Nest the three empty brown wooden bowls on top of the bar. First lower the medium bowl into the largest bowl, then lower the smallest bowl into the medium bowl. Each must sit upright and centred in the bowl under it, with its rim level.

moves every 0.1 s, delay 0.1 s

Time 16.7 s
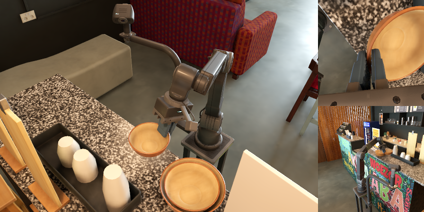C542 R504654380472594482421467448007

R539501461
R539500461
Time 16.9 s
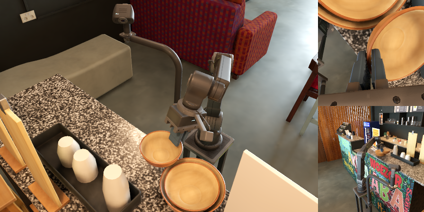C542 R512655372472594482421467448007

R537500462
R530501468
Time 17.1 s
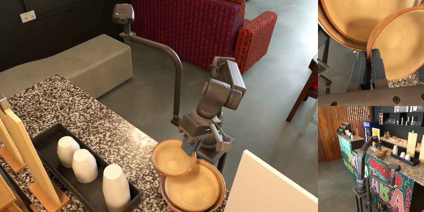C542 R520655364473594482421467448007

R522501477
R512500488
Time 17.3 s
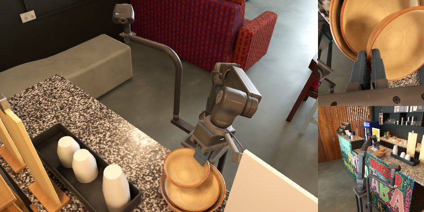C542 R526655357473594482421467448007

hold
hold
